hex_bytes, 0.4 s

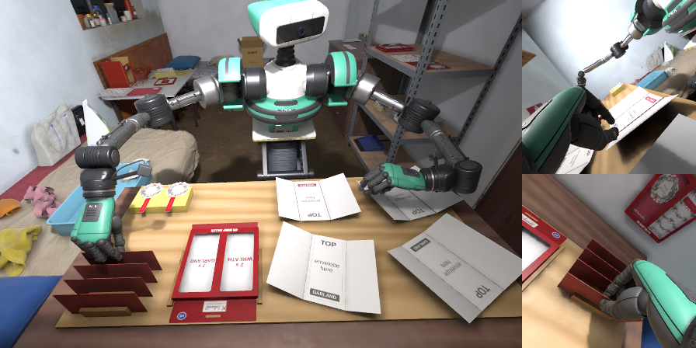R -351 458 324, 0 100 -1, 0 -1 -100, 0, tips 15 39 125, 16 55 126, 6 43 74, -10 40 66, -22 39 60. L 272 451 503, -62 77 15, 75 63 -18, 0, tips 15 -36 124, 16 -56 125, 6 -43 74, -10 -40 66, -21 -39 60. Base. Camera 542, -3 60 80, 100 5 0

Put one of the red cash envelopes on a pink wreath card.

800800800800800800FFF80C8A07B980E7797C18008007D88017FE7E580A8007DC800800800800800800FFF80181881F7FA7D881480180080C8048018067FD800810800800800
